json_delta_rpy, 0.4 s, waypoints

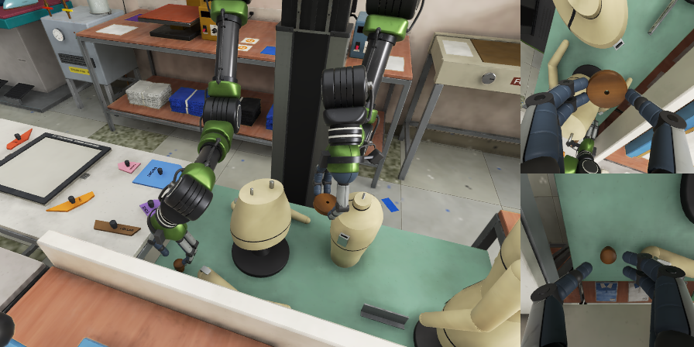R 643 -174 68, 0 0 -100, -8 100 0, 42, tips 0 -30 145, 12 29 146, -12 29 146. L 538 169 273, 0 -8 -100, 89 45 -4, 49, tips 0 33 145, 12 -34 147, -12 -32 146. Base. Camera 1017 173 742, -72 -23 -65, -31 95 1

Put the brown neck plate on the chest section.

{"right": {"position": {"x": 0.1, "y": -0.3, "z": 0.1}, "grip": 0.34, "thumb": {"thumb_x": 0.0, "thumb_y": -0.5, "thumb_z": -0.2}, "index": {"index_x": 0.0, "index_y": 0.5, "index_z": -0.2}, "middle": {"middle_x": 0.0, "middle_y": 0.5, "middle_z": -0.2}}, "left": {"position": {"x": -79.3, "y": 69.7, "z": -5.7}, "rotation": {"roll": 4.3, "pitch": 0.7, "yaw": 4.5}, "grip": 0.27, "thumb": {"thumb_x": 0.0, "thumb_y": -12.0, "thumb_z": -2.0}, "index": {"index_x": 0.0, "index_y": 10.9, "index_z": -2.0}, "middle": {"middle_x": 0.0, "middle_y": 8.9, "middle_z": -1.9}}, "base": {"forward": 0.0, "left": -0.2, "turn_left": 0.0}}
